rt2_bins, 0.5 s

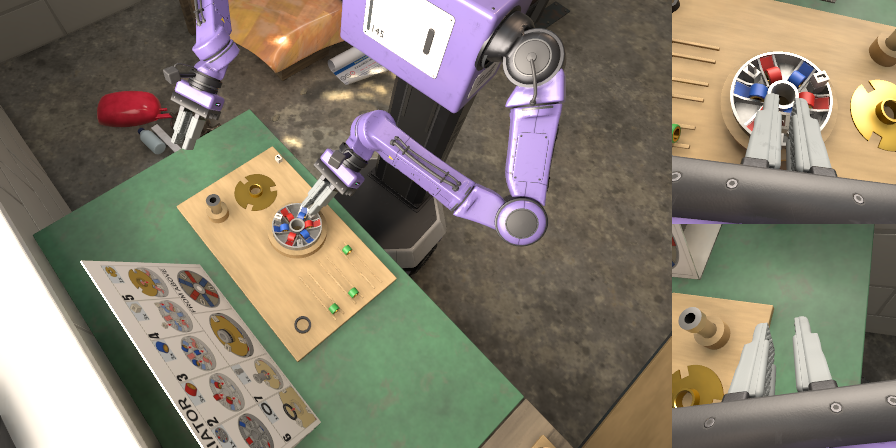R 544 -250 910, 75 15 -64, 20 -98 0, 21. L 450 50 866, 78 -10 -62, -13 -99 0, 12. Base. Camera 791 377 1714, -36 -27 -89, -67 74 5

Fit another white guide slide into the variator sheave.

0 128 128 128 128 128 128 199 128 128 126 128 128 128 230 128 128 128
